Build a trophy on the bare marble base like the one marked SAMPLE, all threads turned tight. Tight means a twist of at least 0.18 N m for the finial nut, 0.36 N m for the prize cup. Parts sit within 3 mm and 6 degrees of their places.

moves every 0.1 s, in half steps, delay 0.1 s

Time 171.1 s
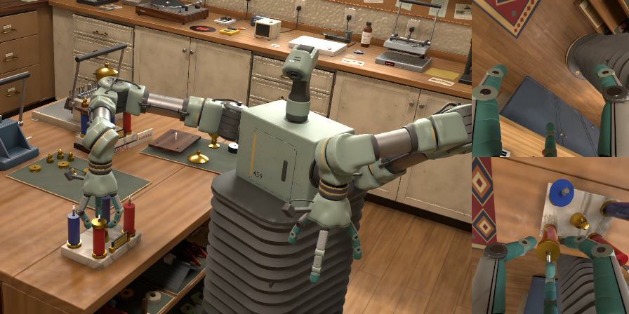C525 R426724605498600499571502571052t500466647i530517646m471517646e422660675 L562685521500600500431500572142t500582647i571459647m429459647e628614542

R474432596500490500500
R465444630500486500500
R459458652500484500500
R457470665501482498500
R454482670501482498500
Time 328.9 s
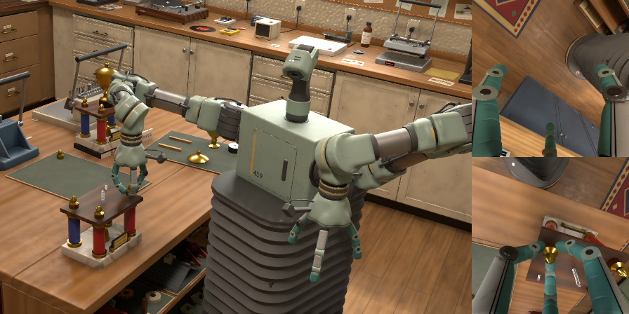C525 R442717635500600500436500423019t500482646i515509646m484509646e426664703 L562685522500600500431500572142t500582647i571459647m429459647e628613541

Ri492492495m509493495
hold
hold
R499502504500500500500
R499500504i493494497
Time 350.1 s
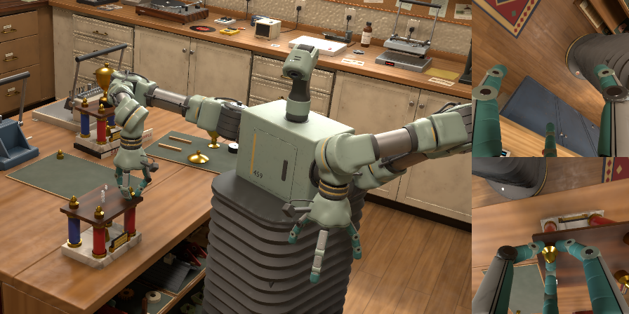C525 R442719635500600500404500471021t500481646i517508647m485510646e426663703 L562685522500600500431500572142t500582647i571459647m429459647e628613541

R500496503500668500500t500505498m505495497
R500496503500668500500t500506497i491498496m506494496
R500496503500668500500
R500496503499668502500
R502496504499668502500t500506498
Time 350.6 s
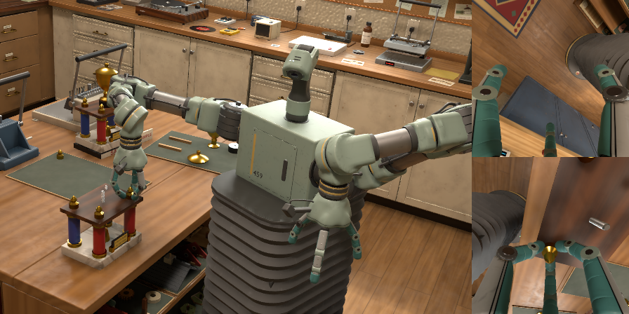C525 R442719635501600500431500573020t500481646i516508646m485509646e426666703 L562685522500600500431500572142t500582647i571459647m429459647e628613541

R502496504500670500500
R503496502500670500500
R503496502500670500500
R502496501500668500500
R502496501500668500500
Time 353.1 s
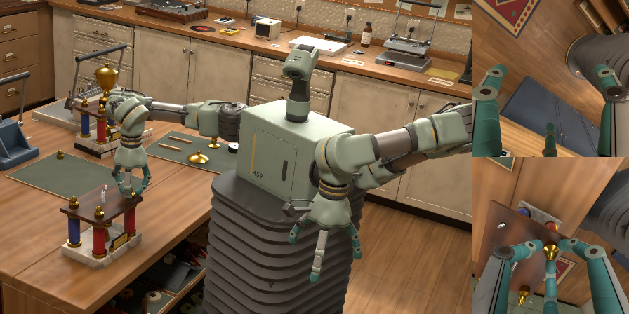C525 R442718635500600500591500459031t500477646i520512646m480513646e424677700 L562685522500600500431500572142t500582647i571459647m429459647e628613541

R502498501500344500500
R502498501500342500500
R502498501500342500500
R502498501500342500500
R502496501500344500500
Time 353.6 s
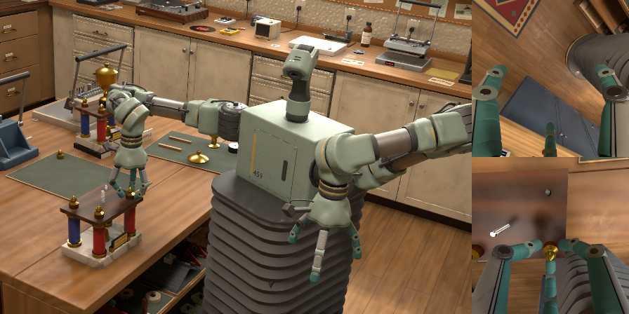C525 R442718635500600500582500558032t500476646i521512646m479512646e425672701 L562685522500600500431500572142t500582647i571459647m429459647e628613541

R502496501500344500500
R500496503500344500500
R500498503500342500500
R500498503500342500500
R502498501500342500500
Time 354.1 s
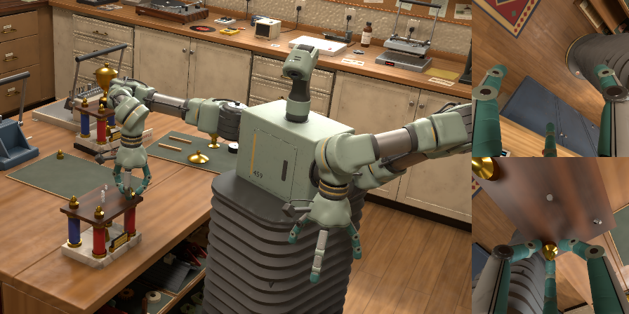C525 R442718635500600500492500600032t500476646i521512646m479512646e425668702 L562685522500600500431500572142t500582647i571459647m429459647e628613541

R502498501500344500500
R502500501500344500500
R502502501500344500500
R502504501500342500500
R502504501500342500500t500504500i496498500m503498500
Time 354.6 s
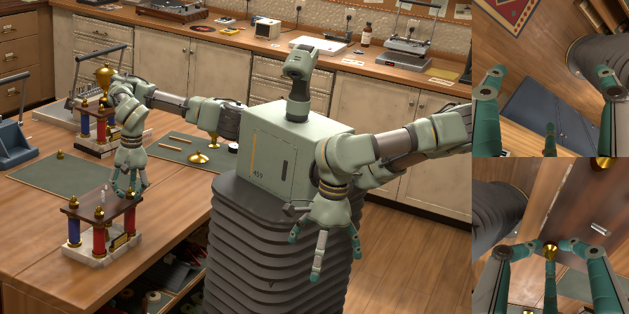C525 R442718635500600500410500543032t500476646i521512646m479512646e426665703 L562685522500600500431500572142t500582647i571459647m429459647e628613541

R502502501500342500500
R502500501500364500500t500504500m504498500
R500498503500408500500t500504500i496498500m504498500
Rt500504500m504498500
Rt500499500i501500500m504497500
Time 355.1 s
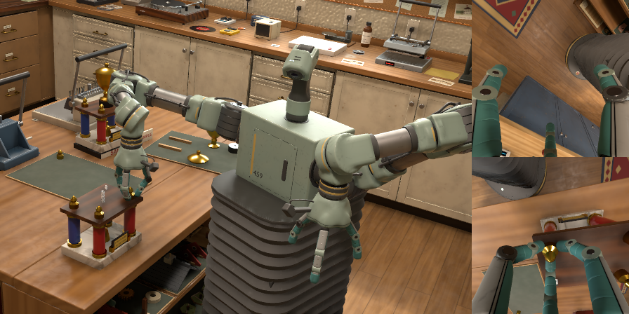C525 R442719635500600500409500458023t500481647i517510647m483510647e426663703 L562685522500600500431500572142t500582647i571459647m429459647e628613541

Rt500502499i497498499m503498499
R502498501500498500500t500506497i492495496m506496496
Rt500505498i494496497m504498497
hold
R503496502500522500500
R503496502500568500500i495496497m505498498
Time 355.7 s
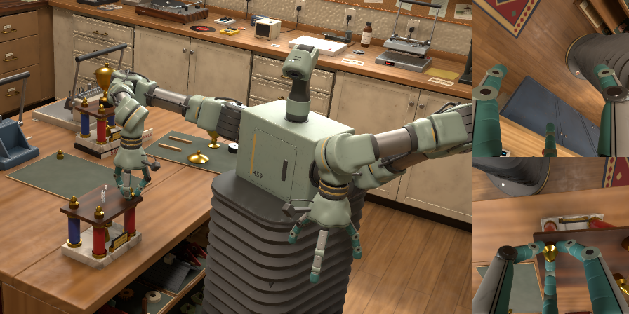C525 R442719635500600500411500454021t500481646i516510646m484509646e426663703 L562685522500600500431500572142t500582647i571459647m429459647e628613541

R503496502500616500500e498504499
R503496502500646500500i494496497
R503496502500660500500t500504498m504496498
R503496502500664500500t500505498i492496497m505495498
R503496502500668500500t500506498i491496496m506495497
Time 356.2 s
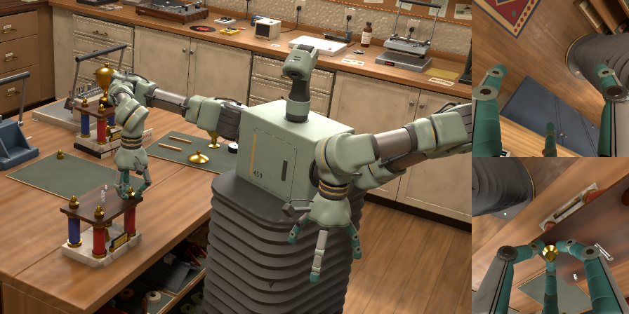C525 R442719635500600500402500519021t500481646i517509646m485510646e426664703 L562685522500600500431500572142t500582647i571459647m429459647e628613541

R503498502500668500500
R503498502500668500500m505496497
R504498501500668500500
R504496501500668500500
R503496500500668500500
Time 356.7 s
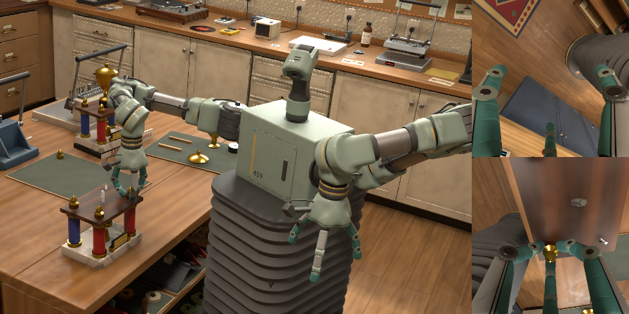C525 R442719635500600500473500596020t500481646i517509646m485509646e425668703 L562685522500600500431500572142t500582647i571459647m429459647e628613541

R503496500502668501500
R503498500502668501500
R503498500502668501500
R502498501500666500500
R502496501500666500500
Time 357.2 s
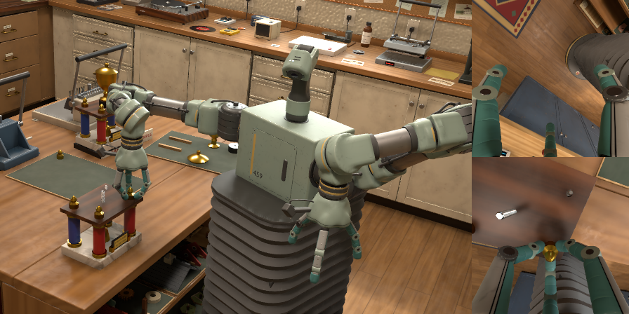C525 R442719635500600500575500567020t500481646i517509646m485509646e425672701 L562685522500600500431500572142t500582647i571459647m429459647e628613541

R502496501500666500500
R502498501500668500500
R502498501500668500500
R502496501500624500500t500503499i495498498m503498499
R502492501500532500500t500501500i499500500m500499500
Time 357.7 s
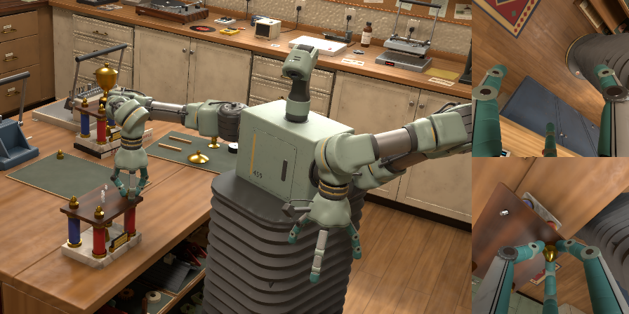C525 R442719635500600500593500463020t500481646i516508646m485509646e425678700 L562685522500600500431500572142t500582647i571459647m429459647e628613541

R503490502500440500500t500499500i501502500m499500500
R503492502500376500500t500498500i502503500m498501500
R503496502500348500500t500497499i503502499m497502499
R502500501500340500500i503502500
R500502503500336500500t500501500i496498501m503498501
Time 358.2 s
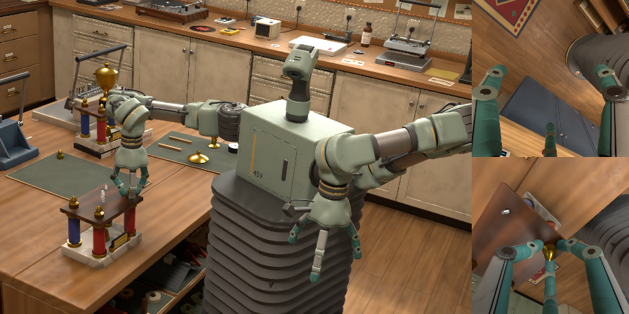C525 R442719635500600500599500486026t500478647i519510646m482510646e425676700 L562685522500600500431500572142t500582647i571459647m429459647e628613541

R500502503500336500500t500499500i497499501m502499501
R500500503500356500500i496498500m503498501
R502498501500402500500t500499500i495497500m505497500
R502498501i499499500
Ri498498499m501499499
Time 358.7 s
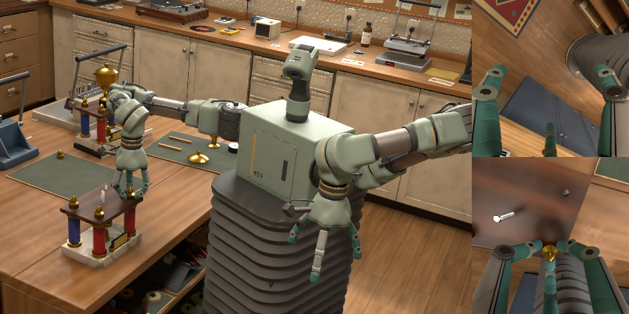C525 R442719635500600501566499575024t500476646i516510647m484509647e425672702 L562685522500600500431500572142t500582647i571459647m429459647e628613541

Rt500503499i494496497m505498497
Rt500507498i490493495m509496495
Rt500506498
Rt500511495i483489490m517491490
Rt500520489i472482479m528485480
Rt500527483i464478468m536480469
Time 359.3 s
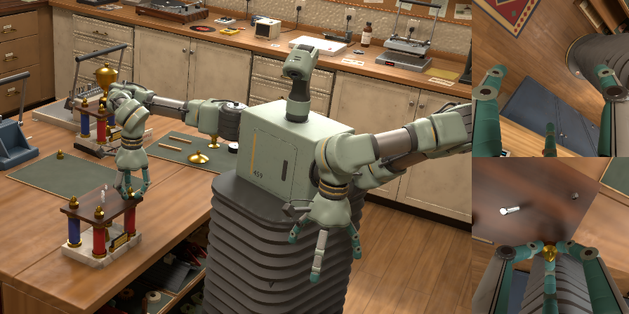C525 R442719635500600501559499581020t500480645i515510647m486507646e425672702 L562685522500600500431500572142t500582647i571459647m429459647e628613541

hold
R500496500498518499500t500526484i465478469
R500496500500556500500i467477470
R500494500499576502500i471475472
R500494500499564502500
hold
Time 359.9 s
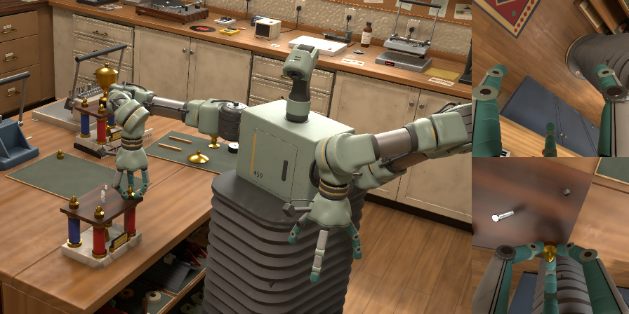C525 R443720635501600501573499568017t500481645i511511645m488508645e425673702 L562685522500600500431500572142t500582647i571459647m429459647e628613541

hold
Ri469475472m532479471
hold
hold
R497494500500530500500
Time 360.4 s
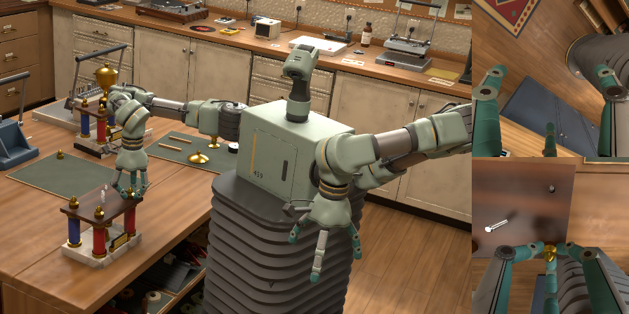C525 R443720635500600500583500556016t500481645i512510646m489508645e425673701 L562685522500600500431500572142t500582647i571459647m429459647e628613541

R497494500500554500500
R497494500500556500500i469476471m531478471
hold
hold
Rt500527484m529477471
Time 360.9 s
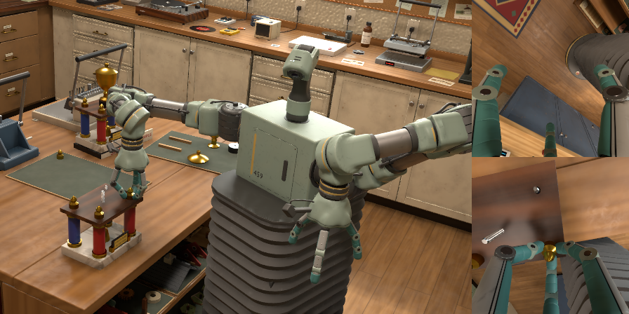C525 R443720635501600501594499535016t500480645i513509646m490509645e425674701 L562685522500600500431500572142t500582647i571459647m429459647e628613541

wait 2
Rt500521489i474482480m523481480
Rt500507497i490493495m509493495
Rt500499500i501500500m499500500
Rt500498500i501501500m498501500
Rt500497500i502501500m498501500
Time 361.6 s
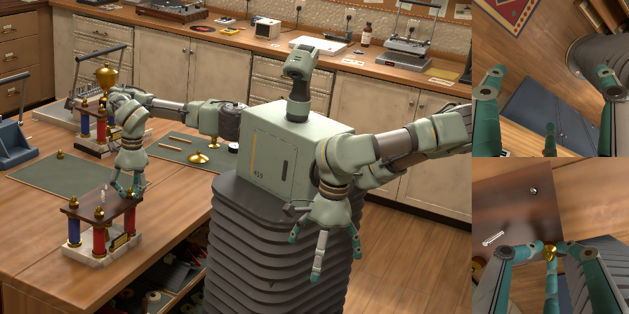C525 R443719635501600501595499532020t500479645i514510646m488510646e425674701 L562685522500600500431500572142t500582647i571459647m429459647e628613541

R499496502499502502500m499500499
Rt500499500i501500499
Rt500503500
Rm501498499
hold
Rt500501501i499497500m497498500
Rt500502501i498497501m497498501
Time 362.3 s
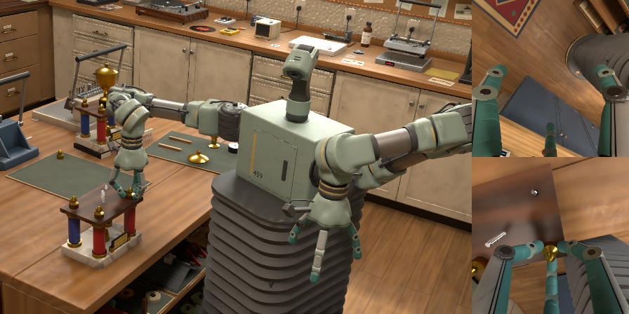C525 R442719635500600500595500532024t500479645i517511646m485512646e425674701 L562685522500600500431500572142t500582647i571459647m429459647e628613541

Rt500503501i500499501
Rt500502500i502501500
Rt500502499i496497498m504498499
Rm504498498
Rt500503499i495497498m505497498
Ri495497498
Rt500504498
Rt500505498i494496498m505497498
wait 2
Rt500510496i487492493m512492494
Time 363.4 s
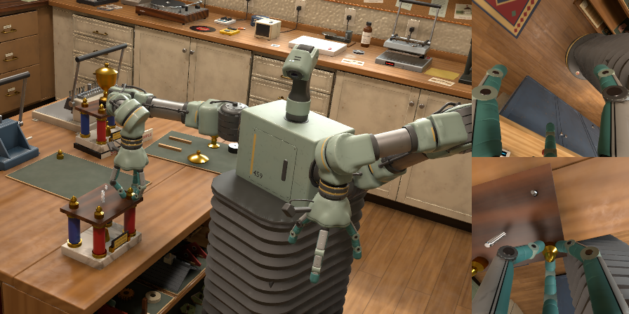C525 R442719635500600500595500531019t500482646i515509646m485509646e425674701 L562685522500600500431500572142t500582647i571459647m429459647e628613541

Rt500519491i477487485m522487486
Rt500524486i471483478m529483479
R502496501500506500500t500524485i471482477m529483478
R502496501500540500500t500524485i470482477m528482478
R502496501500572500500t500525485i470481476m529481477
R502496501500572500500t500526484i468481474m530480475
Rt500528482i465480471m531478472
hold
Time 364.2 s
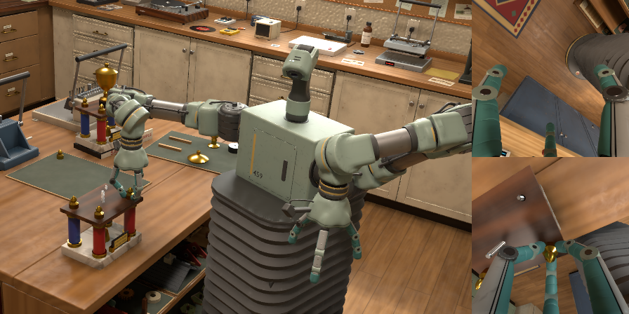C525 R442719635500600500600500506017t500483646i515508646m487510645e425676701 L562685522500600500431500572142t500582647i571459647m429459647e628613541

Rm530477473
hold
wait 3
R502494504
Rm529476473
hold
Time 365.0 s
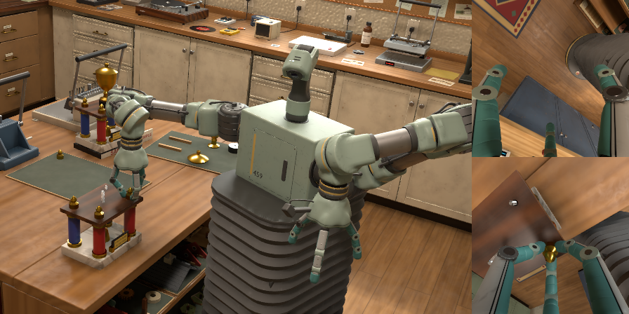C525 R442720635500600500600500497017t500483645i515508646m487510645e425676701 L562685522500600500431500572142t500582647i571459647m429459647e628613541

hold
R502494504500530500500
R502494504500556500500
R502494504500556500500
Rm529475472
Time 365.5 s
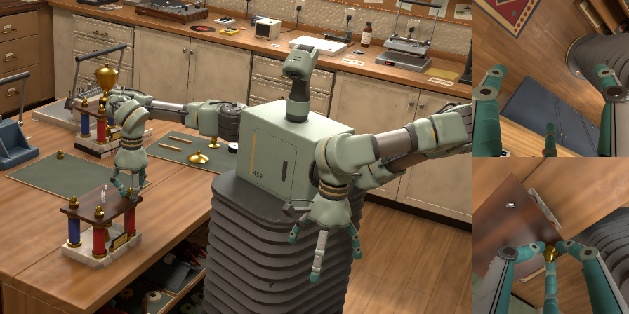C525 R442719635500600500599500487017t500483646i514508646m487509645e425677701 L562685522500600500431500572142t500582647i571459647m429459647e628613541

hold
hold
hold
hold
R502494504500532500500e500498497
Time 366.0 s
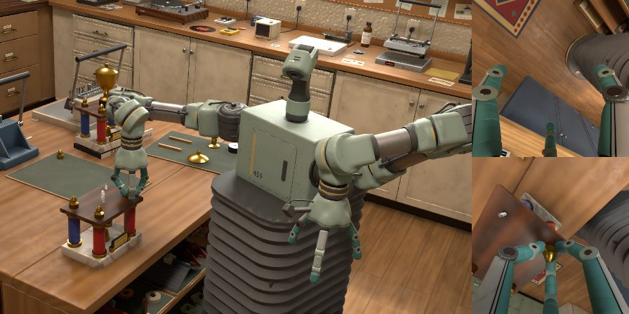C525 R442719635500600500596500471017t500482646i514508646m486509645e425677701 L562685522500600500431500572142t500582647i571459647m429459647e628613542

R502494504500556500500
R502494504500556500500i465481470m529474472
hold
hold
hold
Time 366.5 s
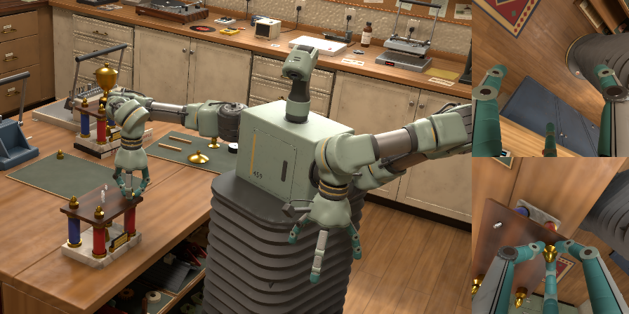C525 R442720635500600500586500450017t500482646i514508646m487509645e425678701 L562685522500600500431500572142t500582647i571459647m429459647e628614542

hold
Ri465482471m528473473
R502494504500508500500
R502494504500532500500
R502494504500554500500
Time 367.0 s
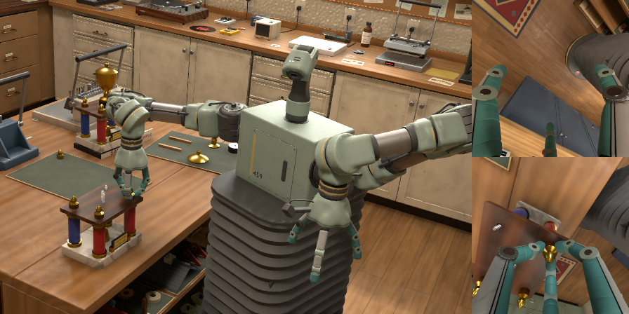C525 R442719635500600500585500448017t500482646i514508646m486509645e425678701 L562685522500600500431500572142t500582647i571459647m429459647e628614542

R502494504502554501500
hold
hold
hold
hold
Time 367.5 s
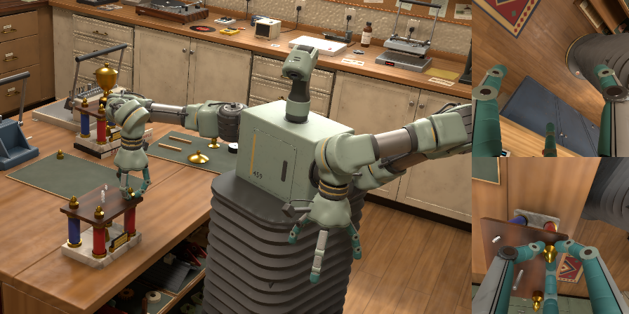C525 R442719635500600500570500428017t500482646i515508646m487509645e425679700 L562685521500600500431500572142t500582647i571459647m429459647e628614542

Rt501528482i465483471m527472472
R502494504500504500500
R502494504500510500500
R502494504500518500500
hold
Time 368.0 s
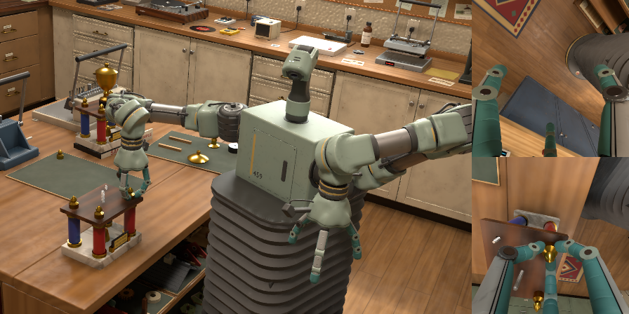C525 R442719634500600500569500427017t500482646i515507646m486509645e424679700 L562685522500600500431500572142t500582647i571459647m429459647e628614542

Rt501522488i472487481m524479480
R504492505t500508496i489495495m508492495
Rt500499500i500501500m499500500
R504492505t500498500i501501500m498500500
Rt500497500i502502500m498500500
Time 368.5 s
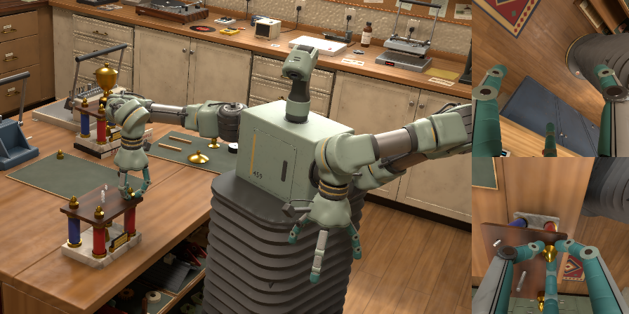C525 R442719635500600500564500423020t500481646i516508646m485511646e424680700 L562685522500600500431500572142t500582647i571459647m429459647e628614542

R500494503500502500500t500497499i503502499m498500499
Rt500495500i505503500m496501499
Rt500497501m495501500
Ri503502501
hold
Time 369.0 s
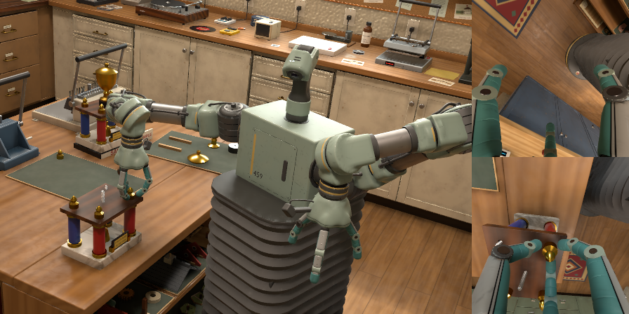C525 R442719635500600500563500422032t500475646i521511646m480512646e425679700 L562685522500600500431500572142t500582647i571459647m429459647e628614541

Ri501501500
R502500501
hold
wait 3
R498470506500496500500
R494444515502492501500t500505500i497499500m503498500
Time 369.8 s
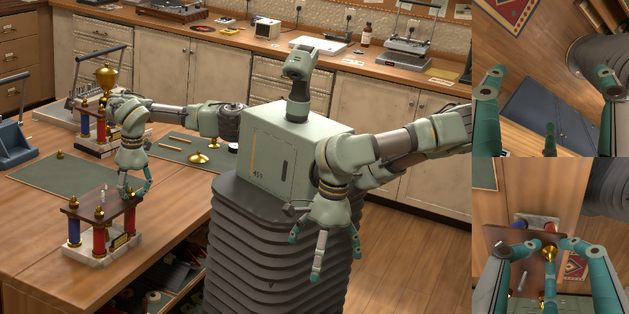C525 R442719635500600500563500422034t500475647i522512646m478513646e425679700 L562685522500600500431500572142t500582647i571459647m429459647e628614542

R480424535502480504500t500510500i490495500m510494500
R467424557504468505500t500508497i490495496m509494496
R447444590506450509500t500503500i498499500m502499500
R430466617509434511500t500501500i499499500m501499500
R416488637512422511500t500512495i486492493m515492493
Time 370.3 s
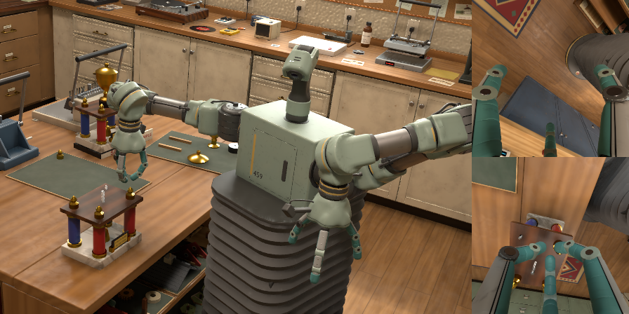C525 R438708642497600502574503432016t500484645i514508645m486508644e426671706 L562685521500600500431500572142t500582647i571459647m429459647e628614542

R411502648516416512500t500502500i499500501m501500501
R409508651518414510500t500504499i495497498m505498498
R407510652519412511500t500511494i487492491m513492491
R407512652522412511500t500501500i499499500m501499500
R410514652525412510500t500504498i493496497m507496497
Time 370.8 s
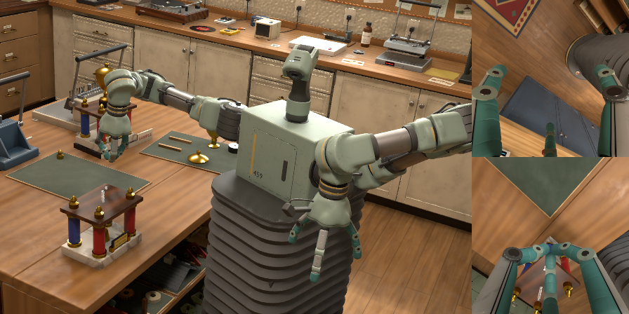C525 R420707669488599507597513480000t500492643i506503642m494504642e440670731 L562685522500600500431500572142t500582647i571459647m429459647e628614541

R410522652528414510500t500494503i506504504m494504504
R411530650529414508500m494504504
R411544648530416506500
R412552646530418506500t500498501e560512550 Le495500497
R414560643531420505500i501501501e553512540
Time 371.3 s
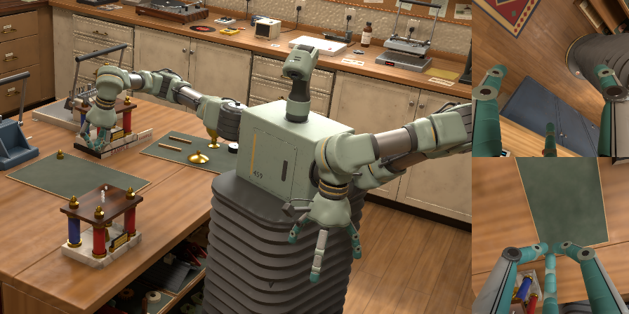C525 R402712699477597513591516537010t500487646i511506646m488507646e455673747 L562685522500600500431500572142t500582647i571459647m429459647e628614541

R413562642531422505500e544512531
R414566640534422504500e533506523
R414566640535422503500e524506514
R414566640538424502500e510502507
R415564638539424500500e498504499
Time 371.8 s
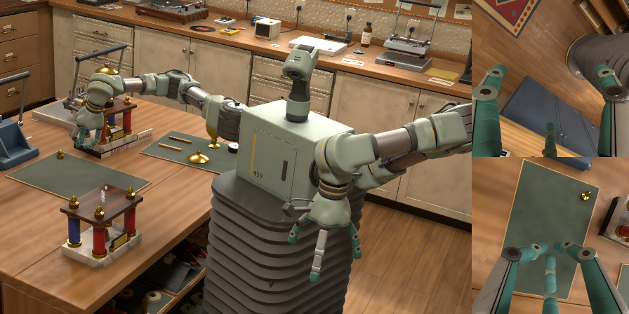C525 R385725726468593518560505580013t500486646i513507647m488507647e463675753 L562685522500600500431500572142t500582647i571459647m429459647e628614541

R417566635539426500500e489506492
R419564629537430499500e479508485
R430558610533442499500e475508480
R445548586527454500500
R465530553519470501500
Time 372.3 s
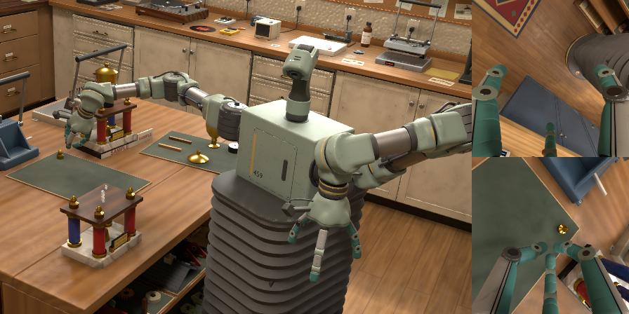C525 R369738753459588523517482597013t500486646i512507647m488507647e462676752 L561685522500600500431500572142t500582647i571459647m429459647e628614541

hold
hold
hold
hold
hold
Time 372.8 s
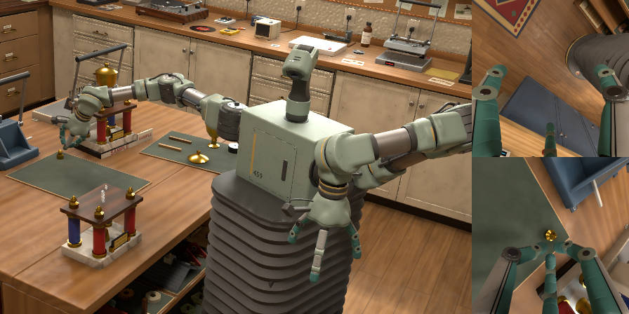C525 R364742759456586525504474597013t500486646i512507647m488507647e459676750 L562685522500600500431500572142t500582647i571459647m429459647e628614541

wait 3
R502496497
hold
hold
R503496500
hold
hold
R486498510
R466500520
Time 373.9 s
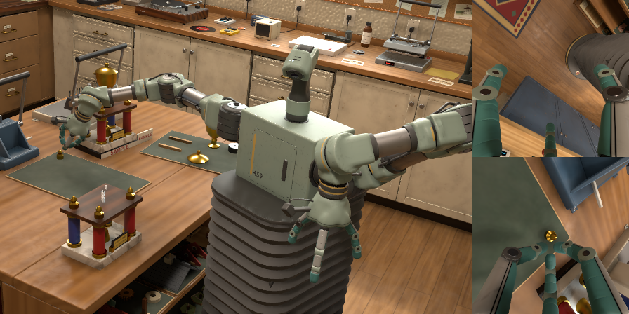C525 R364742759456586525504474597013t500486646i512507647m488507647e459676750 L561685522500600500431500572142t500582647i571459647m429459647e628614541

R447502531498500499500
R439506535
R443512533
R450520529
R469528520
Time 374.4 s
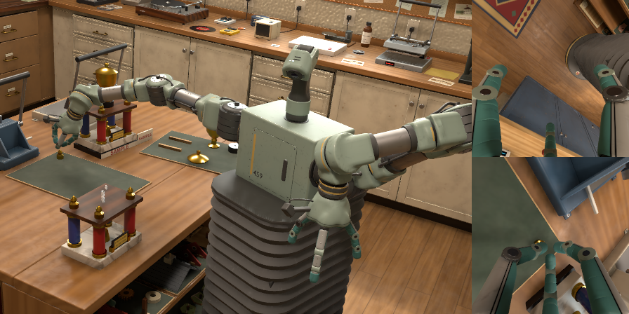C525 R355744764457587524504475597013t500486646i512507647m488507647e449676741 L561685522500600500431500572142t500582647i571459647m429459647e628614541

R482536512
R495542504
R502542501
R504530501
R507516500
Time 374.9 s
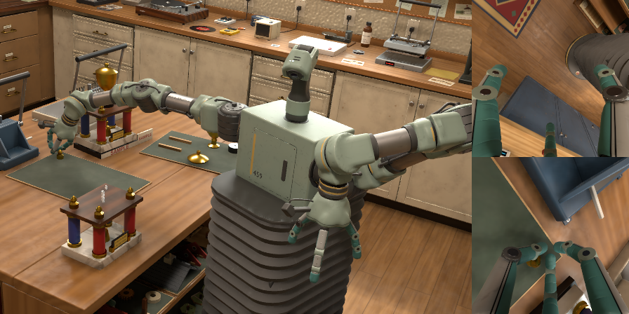C525 R351752767456587524504475597013t500486646i512507647m488507647e441679732 L561685522500600500431500572142t500582647i571459647m429459647e628614541

R519506491498500496500
R535500481497500493500
R547496475494500491500
R555496470494500491500
R558496470492500490500t500499501
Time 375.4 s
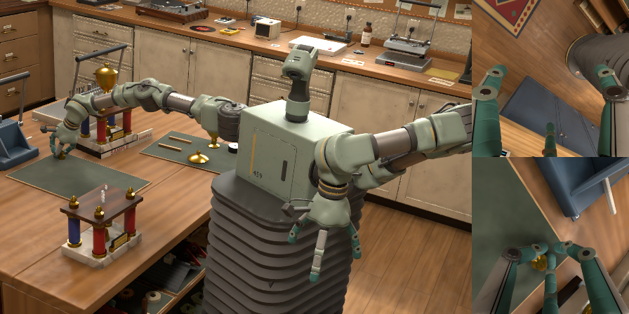C525 R355754765459588523504476597012t500487646i512507647m488508647e443678735 L561685522500600500431500572142t500582647i571459647m429459647e628614541

R559496468494500488500t500498501
R559496468494500488500
R559496468494500488500
R557496471494500488500
R553494474494500488500t500498501
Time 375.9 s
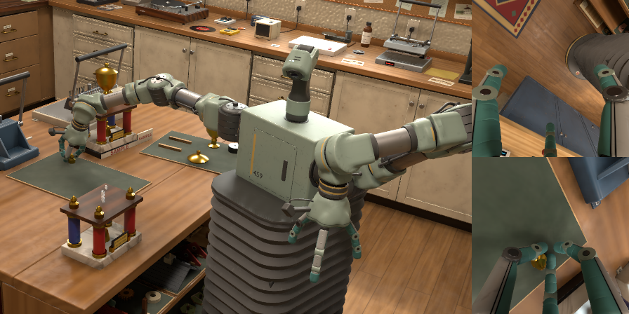C525 R365754758465592519502480598012t500486646i512507647m488508647e452676745 L561685522500600500431500572142t500582647i571459647m429459647e628614541

R537478482492500484500
R519460491489500480500t500494501i504502500m496502500
R507442497486500475500t500487500i511506500m489506500
R505438496484500471500t500489499
R513450492481500467500t500494499
